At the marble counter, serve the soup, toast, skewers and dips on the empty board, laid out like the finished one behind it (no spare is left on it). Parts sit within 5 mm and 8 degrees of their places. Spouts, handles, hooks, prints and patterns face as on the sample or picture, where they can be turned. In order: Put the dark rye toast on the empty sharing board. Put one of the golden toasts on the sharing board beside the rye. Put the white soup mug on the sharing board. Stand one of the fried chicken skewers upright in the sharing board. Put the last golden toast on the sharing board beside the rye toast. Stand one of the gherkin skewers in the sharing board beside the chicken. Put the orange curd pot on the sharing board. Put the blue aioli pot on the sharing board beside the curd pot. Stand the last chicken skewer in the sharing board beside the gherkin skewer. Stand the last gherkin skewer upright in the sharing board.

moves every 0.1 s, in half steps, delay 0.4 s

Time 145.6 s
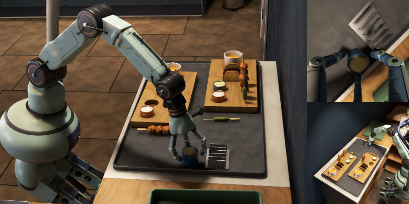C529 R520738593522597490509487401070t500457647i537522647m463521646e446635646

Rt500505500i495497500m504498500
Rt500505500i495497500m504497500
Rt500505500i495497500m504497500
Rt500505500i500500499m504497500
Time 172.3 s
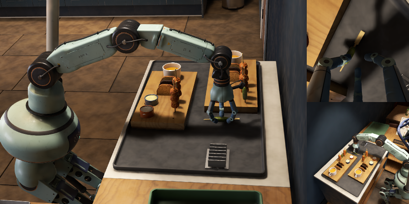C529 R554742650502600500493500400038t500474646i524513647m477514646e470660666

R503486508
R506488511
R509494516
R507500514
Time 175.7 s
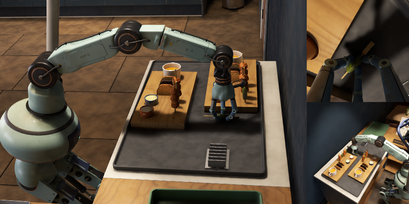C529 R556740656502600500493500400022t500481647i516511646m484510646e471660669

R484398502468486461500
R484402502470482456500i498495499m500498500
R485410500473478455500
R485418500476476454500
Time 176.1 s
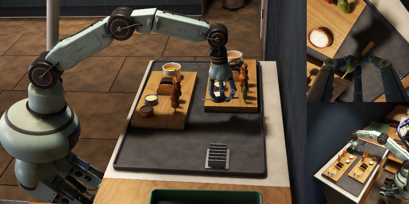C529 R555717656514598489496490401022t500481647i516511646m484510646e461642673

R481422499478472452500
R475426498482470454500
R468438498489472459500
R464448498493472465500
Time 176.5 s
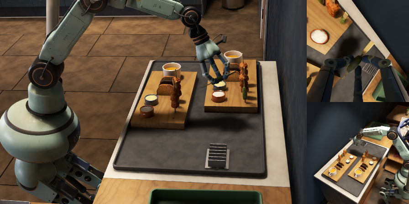C529 R553696656549583475504469405023t500481647i516510646m484510646e438619677

R463456496491474468500
R455464493489476468500
R447474494491478468500
R438480493491478468500
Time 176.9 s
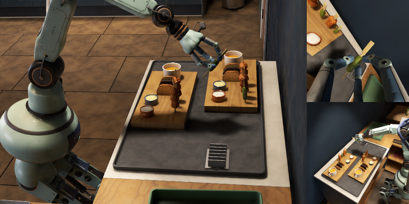C529 R546681656577561482513457411023t500481647i516510646m484510646e419609678

R419492491494474467500
R405512490500468468500t500505498i498497500m500497500
R407538491512464475500
R419560491524462484500
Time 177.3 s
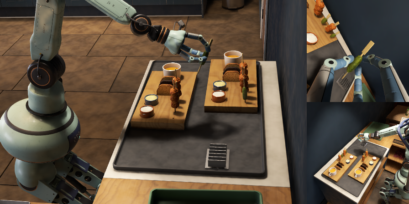C529 R535674654592539493516447417023t500481647i516510646m484510646e406605679

R443578492534462490500
R462590493543462496500
R477596493548462498500
R488598493546466497500i498496498
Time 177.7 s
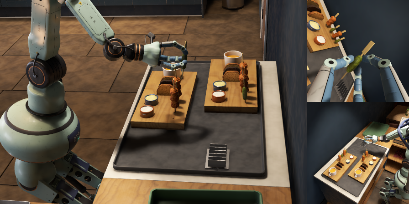C529 R515681653596520519527449419023t500481647i516510647m483510646e407605677

R490602494539474499500
R488598497528482500500
R492578499513490501500
R498552499
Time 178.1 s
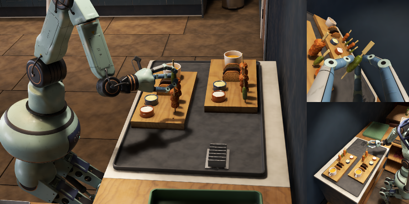C529 R508701653587506549549476416023t500481647i516510647m483510646e430620653

R500530500500500500500
R500514500
hold
hold
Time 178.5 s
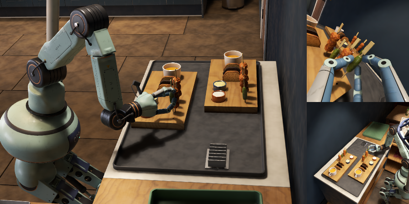C529 R506718652582499557556487419022t500481647i516510647m483510646e442636639

R500502500
R500508500497500501500
R500514500
R500520500497500501500
R500522500
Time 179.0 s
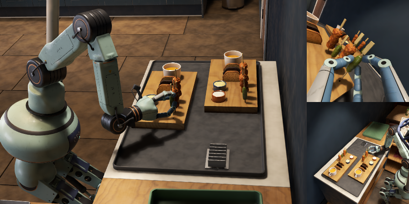C529 R506720652582499557556487418022t500481647i516510647m483510646e443637638

R501522498
R501520496
R504520495
R504516495
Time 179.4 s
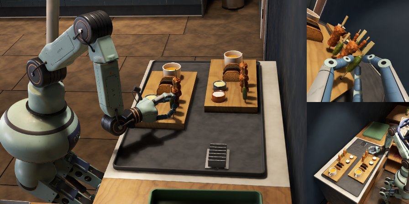C529 R506723652582501557556486419022t500481647i516510647m483510646e444640637

R501510496
hold
hold
R501500498502500501500
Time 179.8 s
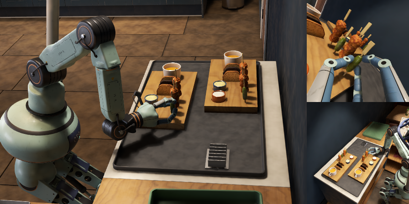C529 R507728652582501557556486419023t500481647i516511646m483509646e446643635

hold
hold
hold
R500500500501500498500t500503499i500497500m500499500
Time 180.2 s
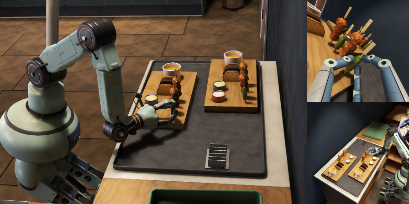C529 R507728651582500557556486419023t500480647i516511646m483509646e446644635

Rt500499500i500500501m501500500
Rt500498500i502501500m498501500
Rt500496500i504502500m496502500
Rt500491499i509505499m491505500
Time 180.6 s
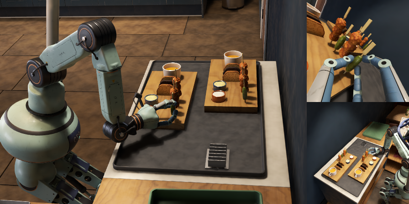C529 R507728651582500557556487419023t500480647i516511646m483509646e447644635

Ri508503500m493504500
Rt500495500m495504500
Rt500499500m498502500
hold
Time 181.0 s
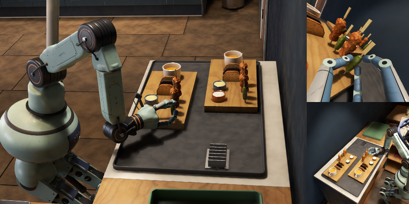C529 R507728651582499557556487419031t500476647i519513647m480511647e447644634

hold
R484498487
R464490477499500502500
R452464479494500510500
R449440488488500519500
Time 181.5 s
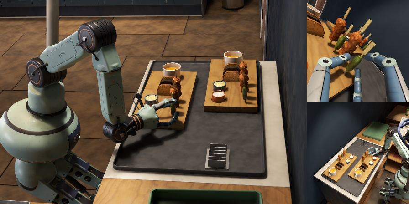C529 R507728651582499557556486419042t500471647i525515647m475514647e447644634

R452422500481498527500
R460414510478498532500
R465414512478500532500
R469420513480500529500
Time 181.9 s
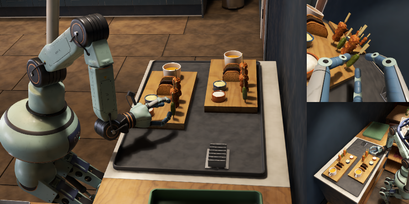C529 R498721647582508556557487419042t500471647i525515647m475514647e437633636

R477436510486498520500
R486452507490498513500
R495476502
hold
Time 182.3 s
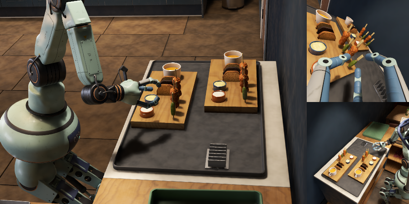C529 R489704649577536553560487421042t500471647i525515647m475514647e417611660

R500500500
hold
hold
hold
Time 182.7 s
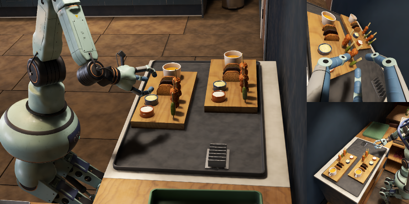C529 R487698650574543551561487422042t500471647i525515647m475514647e411607668

hold
hold
hold
hold
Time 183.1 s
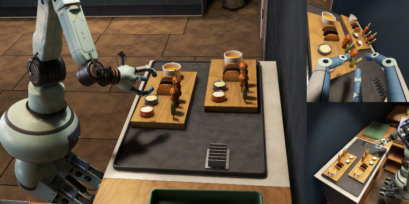C529 R487698650574542552561488422042t500471647i525515647m475514647e411607668

hold
hold
hold
hold
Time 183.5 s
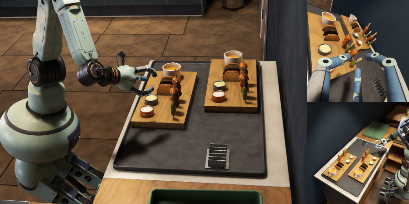C529 R487698650574542552561488422042t500471647i525515647m475514647e411607668

done
